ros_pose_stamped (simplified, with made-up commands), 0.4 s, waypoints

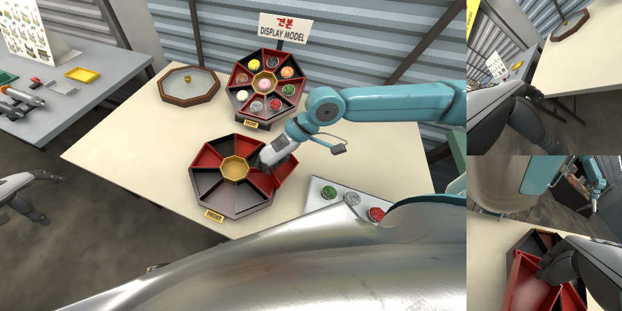R 306 -202 92, 1 -7 -100, -3 100 -7, 0, tips 15 40 125, 21 53 125, 4 55 125. L 407 391 102, 0 0 -100, -100 5 0, 96, tips 15 12 123, 21 -105 124, 4 -105 125. Base. Head -19 57. Camera 125 -22 527, 51 -17 -84, -32 -95 0
right_pose: {position: {x: 0.3057, y: -0.2018, z: 0.0919}, orientation: {x: -0.016, y: 0.999, z: -0.037, w: 0.002}}
right_gripper: {position: 0.0000}
right_thumb: {thumb_x: 0.0150, thumb_y: 0.0404, thumb_z: 0.1245}
right_index: {index_x: 0.0215, index_y: 0.0529, index_z: 0.1254}
right_middle: {middle_x: 0.0041, middle_y: 0.0549, middle_z: 0.1250}
left_pose: {position: {x: 0.4069, y: 0.3906, z: 0.1023}, orientation: {x: 0.689, y: -0.725, z: 0.001, w: 0.001}}
left_gripper: {position: 0.0960}
left_thumb: {thumb_x: 0.0152, thumb_y: 0.0118, thumb_z: 0.1230}
left_index: {index_x: 0.0213, index_y: -0.1048, index_z: 0.1242}
left_middle: {middle_x: 0.0040, middle_y: -0.1055, middle_z: 0.1251}
base: {forward: 0.0000, left: 0.0000, turn_left: 0.000}
head: {pan: -0.326, tilt: 1.000}

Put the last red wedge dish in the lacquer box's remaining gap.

right_pose: {position: {x: 0.2809, y: -0.0969, z: 0.0898}, orientation: {x: -0.235, y: 0.971, z: -0.034, w: 0.008}}
right_thumb: {thumb_x: 0.0163, thumb_y: 0.0548, thumb_z: 0.1188}
right_index: {index_x: 0.0204, index_y: 0.0438, index_z: 0.1216}
right_middle: {middle_x: 0.0043, middle_y: 0.0508, middle_z: 0.1232}
left_thumb: {thumb_x: 0.0152, thumb_y: 0.0117, thumb_z: 0.1230}
left_index: {index_x: 0.0214, index_y: -0.1051, index_z: 0.1243}
left_middle: {middle_x: 0.0040, middle_y: -0.1059, middle_z: 0.1251}
base: {forward: 0.0001, left: 0.0002, turn_left: 0.000}
head: {pan: -0.323, tilt: 1.000}
